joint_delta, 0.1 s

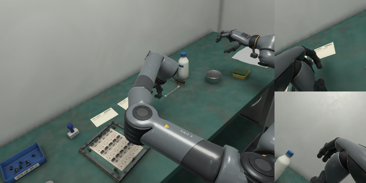R joints -19 67 25 131 31 -29 43, 558 -392 1105, 76 6 -65, 65 6 76, 50, tips 17 13 123, 27 80 125, 6 80 124, -13 40 66. L joints 95 45 -79 80 -112 82 -99, 642 39 981, 0 -5 -100, -91 -40 2, 12, tips 17 -26 108, 26 -66 109, 6 -44 75, -13 -40 66. Torso joints 575. Camera 16 528 1607, 68 -44 -59, -62 -77 -14

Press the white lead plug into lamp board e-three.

R499500501500501501500500t500500499i500500500m500500500r500500499 L525405500419489512513501t500501500i500500499m500500499r500499499
